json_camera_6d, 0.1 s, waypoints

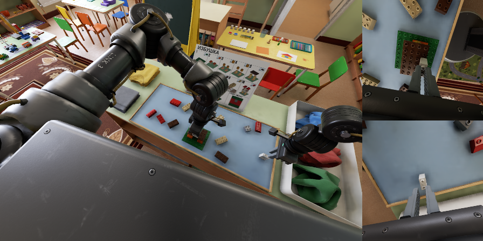R 430 160 570, 0 49 87, 52 -75 42, 14. L 78 55 594, 0 49 87, -49 76 -43, 9. Base. Camera 669, 0 -49 -87
{"right": {"position": [0.430, 0.160, 0.570], "rotation": [-0.857, -0.447, 0.256, 0.516, -0.747, 0.420], "gripper": 0.014}, "left": {"position": [0.078, 0.055, 0.594], "rotation": [0.873, 0.425, -0.240, -0.488, 0.758, -0.432], "gripper": 0.009}, "base": [0.000, 0.000, 0.000]}

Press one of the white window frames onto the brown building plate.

{"right": {"position": [0.430, 0.160, 0.570], "rotation": [-0.857, -0.447, 0.257, 0.516, -0.747, 0.420], "gripper": 0.014}, "left": {"position": [0.078, 0.056, 0.596], "rotation": [0.873, 0.425, -0.240, -0.488, 0.759, -0.431], "gripper": 0.000}, "base": [0.000, 0.000, 0.000]}
